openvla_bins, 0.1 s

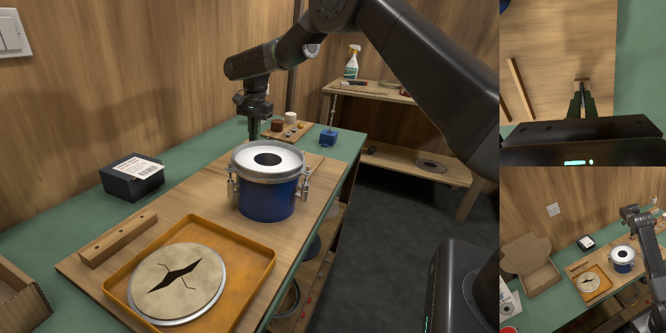R 14 -101 889, -2 87 49, -86 -27 44, 7. Base. Camera 1230, 2 -87 -49

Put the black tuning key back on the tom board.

128 128 128 128 128 128 55 128 128 128
